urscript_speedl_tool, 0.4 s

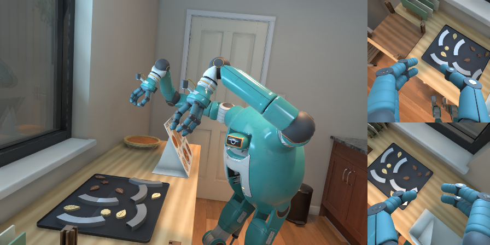R -216 147 1213, -46 84 -30, -58 -3 81, 43, tips 0 -30 129, 12 30 130, -12 30 130. L -1 152 787, -48 84 -25, -46 1 89, 44, tips 0 31 146, 12 -30 146, -12 -30 146. Base. Camera 496, 2 17 99, 99 -10 0

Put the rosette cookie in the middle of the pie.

speedl(in_tool([0.000, 0.000, 0.000, 0.00, 0.00, 0.00]), a=5) # right
rq_move(168) # right
set_thumb([0.000, 0.000, 0.000]) # right
set_index([0.000, 0.000, 0.000]) # right
set_middle([0.000, 0.000, 0.000]) # right
speedl(in_tool([0.000, 0.000, 0.000, 0.00, 0.00, 0.00]), a=5) # left
rq_move(166) # left
set_thumb([0.000, 0.000, 0.000]) # left
set_index([0.000, 0.000, 0.000]) # left
set_middle([0.000, 0.000, 0.000]) # left
set_base([0.025, 0.029, 0.074])
